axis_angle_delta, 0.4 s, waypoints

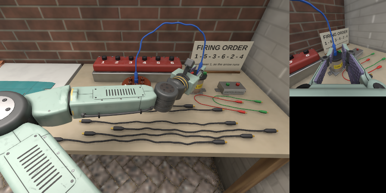R 757 -177 1021, 81 -59 -8, -59 -80 -11, 23. Base. Camera 241 5 1308, 76 4 -64, 6 -100 0

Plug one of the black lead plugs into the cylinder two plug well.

position: -5.2 5.9 1.7; rotation: 0.13 -0.04 -0.99 28.3
base: 0.0 0.0 0.0
